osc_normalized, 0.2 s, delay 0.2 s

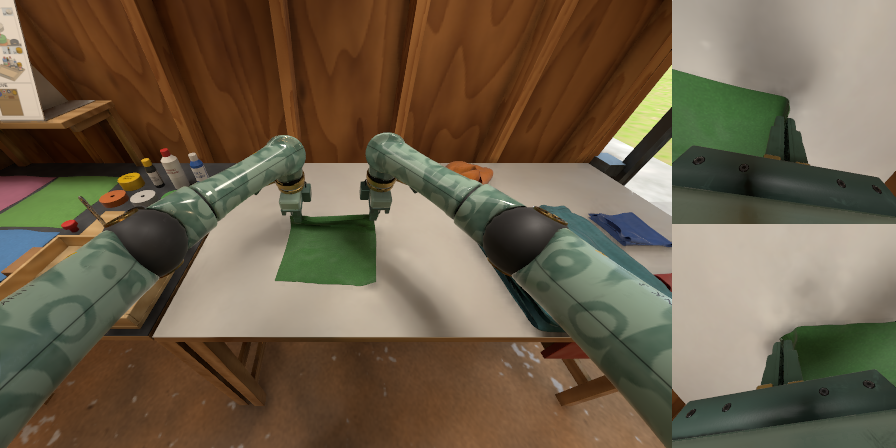R 682 -104 874, 18 1 -98, -98 1 -18, 3. L 680 106 870, 18 0 -98, 98 0 18, 3. Base. Head 0 43. Camera 179 0 1308, 73 0 -68, 0 -100 0

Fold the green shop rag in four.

[-0.069, 0.017, 0.088, 0.000, -0.037, -0.036, 1.00, -0.041, 0.014, 0.085, -0.001, -0.029, -0.019, 0.90, 0.000, 0.000, 0.000, 0.000, 0.000]
